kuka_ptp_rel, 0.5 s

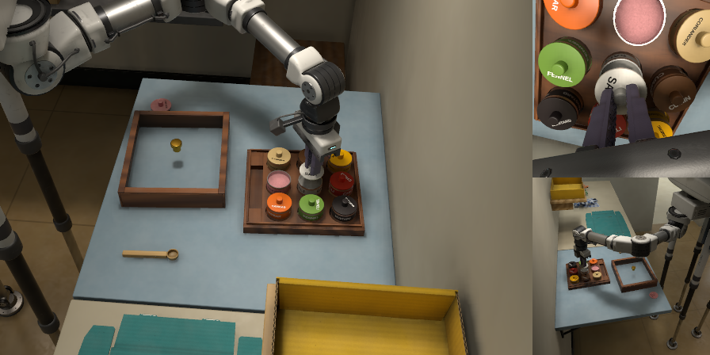R joints -32 99 98 91 81 82 102, 783 -121 93, 0 0 -100, -36 93 0, 12. Torso joints 660. Base. Camera 573 -955 1026, 9 65 -75, 99 -11 2

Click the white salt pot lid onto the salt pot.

PTP_REL {A1 0.62, A2 -2.83, A3 2.73, A4 -0.54, A5 2.68, A6 -2.63, A7 -0.17}
GRIP(6.4)
